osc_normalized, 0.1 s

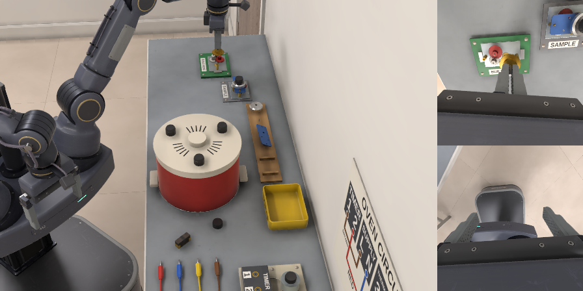R 357 -120 183, 0 0 -100, 0 -100 0, 110. L 143 720 103, 0 0 -100, 57 -82 0, 4. Base. Camera 1182 -566 1164, -46 57 -68, 78 63 0

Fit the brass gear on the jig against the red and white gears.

[0.000, 0.000, 0.000, 0.000, 0.000, 0.000, -1.00, -0.006, 0.006, -0.051, 0.000, 0.000, 0.000, 1.00, 0.000, 0.000, 0.000]
